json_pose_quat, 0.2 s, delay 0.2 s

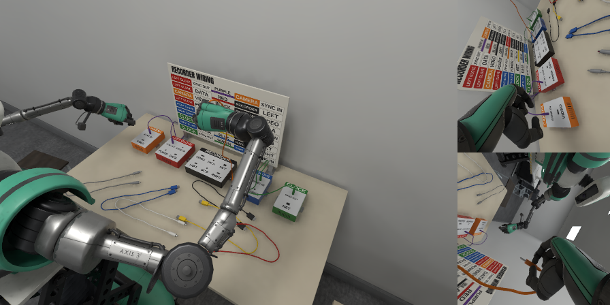R 492 -297 459, 75 63 -21, -64 76 0, 0, tips 18 36 106, 19 54 108, 7 45 63, -10 43 56, -22 42 51. L 547 192 179, 43 19 -88, -40 92 1, 10, tips 18 -29 106, 17 -65 108, 6 -43 74, -10 -40 66, -21 -39 60. Base. Camera -30 -670 917, 61 36 -70, 49 -87 -1
{"right": {"position": [0.492, -0.297, 0.459], "rotation": [0.589, -0.266, 0.732, 0.217], "gripper": 0.000, "thumb": [0.018, 0.036, 0.106], "index": [0.019, 0.054, 0.108], "middle": [0.007, 0.045, 0.063], "ring": [-0.010, 0.043, 0.056], "little": [-0.022, 0.042, 0.051]}, "left": {"position": [0.547, 0.192, 0.179], "rotation": [0.238, -0.198, 0.949, 0.053], "gripper": 0.010, "thumb": [0.018, -0.029, 0.106], "index": [0.017, -0.065, 0.108], "middle": [0.006, -0.043, 0.074], "ring": [-0.010, -0.040, 0.066], "little": [-0.021, -0.039, 0.060]}, "base": [0.000, 0.000, 0.000]}

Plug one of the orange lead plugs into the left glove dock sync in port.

{"right": {"position": [0.493, -0.297, 0.510], "rotation": [0.589, -0.265, 0.732, 0.217], "thumb": [0.020, 0.041, 0.104], "index": [0.020, 0.050, 0.105], "little": [-0.021, 0.042, 0.051]}, "left": {"position": [0.547, 0.193, 0.179]}}
